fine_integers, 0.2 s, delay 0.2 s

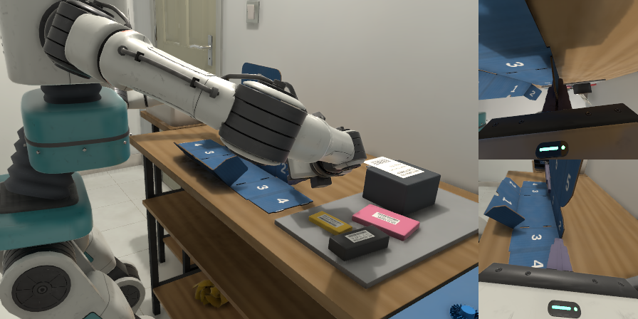R 501 -162 814, 15 81 -57, 98 -18 0, 0. L 496 118 822, 6 -88 -47, 100 8 -2, 3. Base. Camera -17 -884 1189, 43 83 -35, 89 -45 3
50114,-16154,81390,-18130,-15022,-9448,0,49599,11766,82225,14831,16284,-9135,258,0,0,0

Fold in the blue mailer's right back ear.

50695,-12635,81160,-18210,-15038,-9470,0,49672,11790,82124,14811,16240,-9099,13,-1,1,3
